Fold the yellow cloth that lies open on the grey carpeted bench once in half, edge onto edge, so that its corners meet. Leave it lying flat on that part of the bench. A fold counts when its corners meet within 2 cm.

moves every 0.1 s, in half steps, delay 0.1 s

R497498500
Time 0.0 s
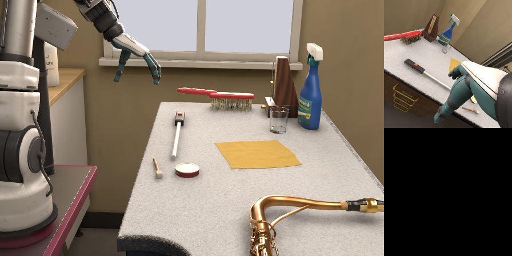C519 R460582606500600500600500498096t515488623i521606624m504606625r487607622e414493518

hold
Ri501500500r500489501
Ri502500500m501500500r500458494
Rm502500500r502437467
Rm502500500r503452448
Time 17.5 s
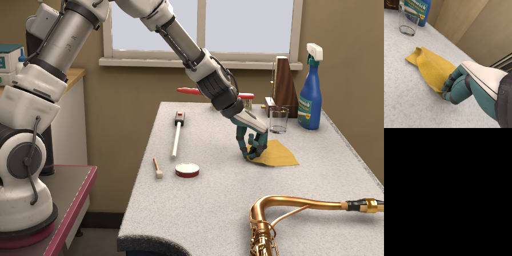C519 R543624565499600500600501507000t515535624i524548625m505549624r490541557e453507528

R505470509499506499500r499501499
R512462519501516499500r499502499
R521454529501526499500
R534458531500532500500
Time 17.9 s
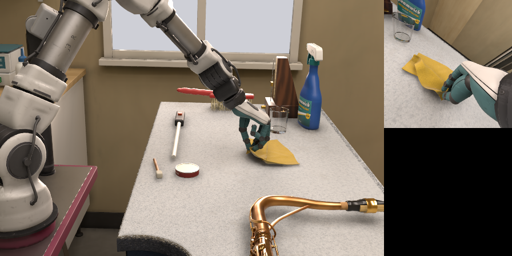C519 R546616569500600501600500495000t515535624i524548625m505549624r489543555e452507528

R548470524500532500500
R553486508499530499500i498495498
R549502491499528499500
R542514478499526499500
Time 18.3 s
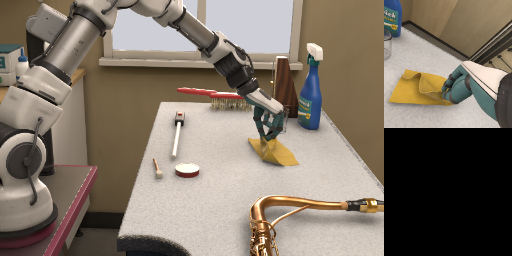C519 R557614571500600500596500472000t515536624i524549625m505549624r489544555e459514533

R535520471500524500500
R530524468500524500500
R524526464499524499500
R518524470499520499500
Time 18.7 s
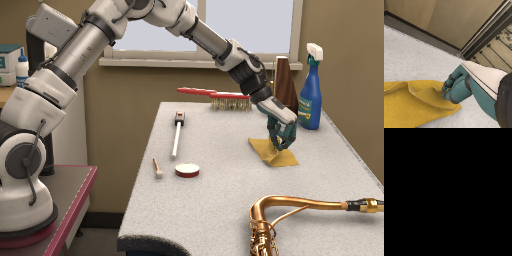C519 R564619564500600499589500455000t515536624i524549625m505549624r489544555e464520536

R514518477501512499500
R506510486
R500502492
R499498499
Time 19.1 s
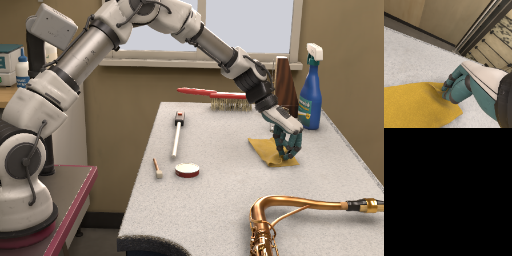C519 R567623561500600500586500450000t515536624i524549625m505549624r489544555e466522537

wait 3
Rt501512496i498497498m500497498r500499501
Rt501501499i500508501m501508501r501498504
Rt500488500i501519501m501520501r501499507
Rt500483501i501520501m501522501r500498509
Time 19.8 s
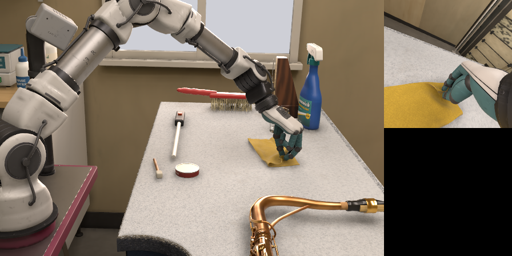C519 R567623561500600500587500450002t515537623i524554625m506554625r490542558e466522537

Rt500485501i500517500m500516500
hold
hold
hold
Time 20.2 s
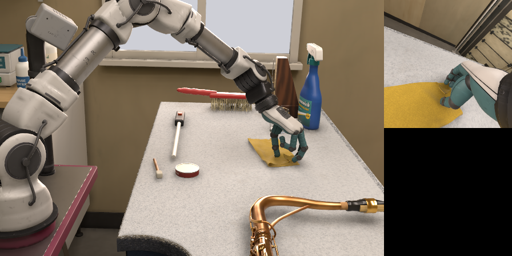C519 R567623561500600500587500450038t515520624i524574626m506574625r490540566e466522537

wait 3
R499496499
R500494497
R501490499
R497486500
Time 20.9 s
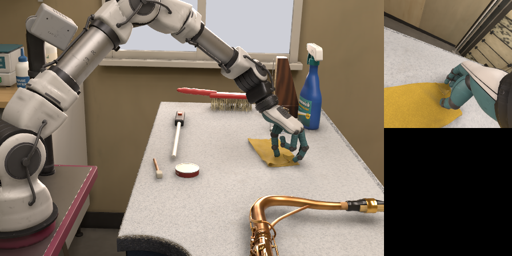C519 R567622561500600500587500450040t515520624i524574626m506574625r490540566e466522536

R491480502
R490478504
R488482505
R490488504
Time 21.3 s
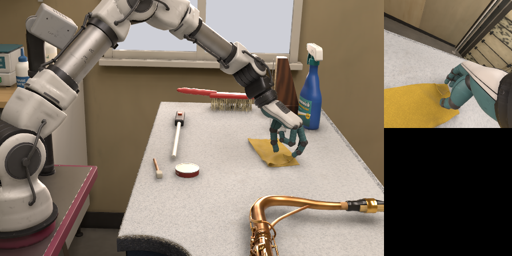C519 R566618561500600500587500450040t515520624i524574626m506574625r490540566e464520536

hold
hold
hold
R499502499492500488500
R499510499487500480500
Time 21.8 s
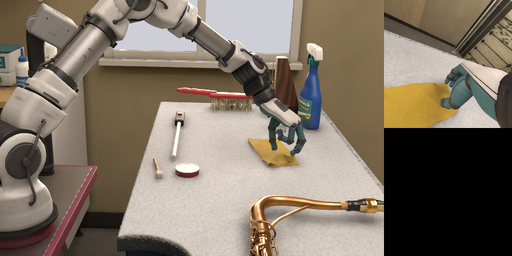C519 R565618561504600498586496450040t515520624i524574626m506574625r490540566e463520538

R500516500491500484500
R506518495
R513512488
R520504487
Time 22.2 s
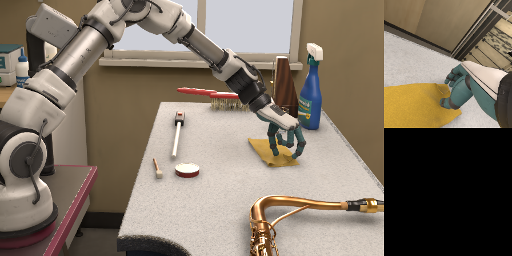C519 R567622561511599494586488450040t515520624i524574626m506574625r490540566e462523543

R522500486
R522496486
R522496486
R522496486
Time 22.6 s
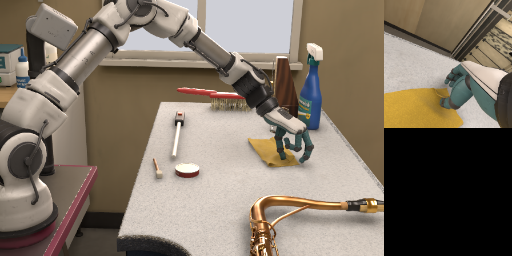C519 R572622558511599494586488450040t515520624i524574626m506574625r490540566e465525541

R522496486
R521498484
R513502491
R503502497500500500500
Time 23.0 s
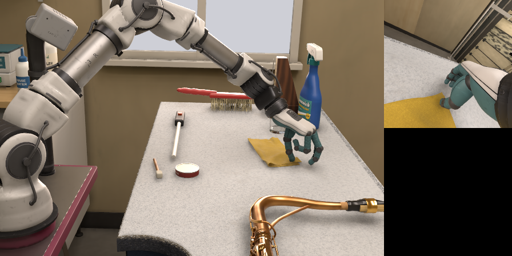C519 R577623554510599494586488450040t515520624i524574626m506574625r490540566e469527540

R499500499
hold
hold
R499492499
R499484499
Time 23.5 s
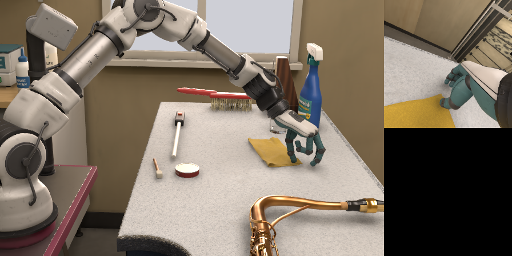C519 R577623554510599494586488450040t515519624i524574626m506574625r490540566e469527540

R497466500
R494448500500498500500t500495500i500505500m500505500
R487428498500486503500t500489500i500511500m500511500e485456460
R479412498501474504500m500510500e478438439
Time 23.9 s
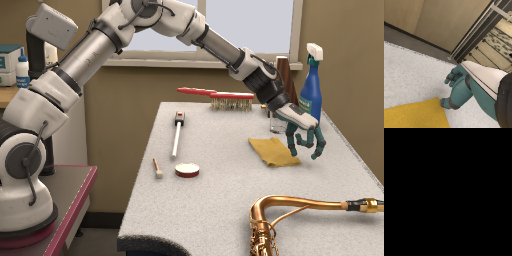C519 R577615554510599494587488452045t515517625i524577626m506577625r490540566e466521535

R466408495501468504500
R456412496501468504500
R445422496501470507500t500499500
R438434494501472507500
